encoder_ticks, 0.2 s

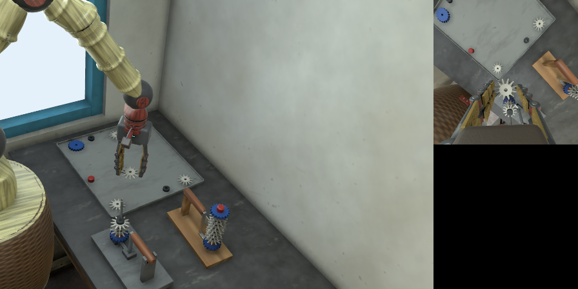R joints 8 0 29 117 2 34 -57, 441 -52 210, 0 1 -100, 74 -67 -1, 53. Torso joints 293. Base. Camera -174 -1085 1295, 53 58 -62, 81 -56 17
2139,2044,2374,3380,2066,2440,1400,53,293,0,0,2048

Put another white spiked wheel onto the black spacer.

2213,2001,2364,3412,2052,2466,1338,45,293,0,0,2048
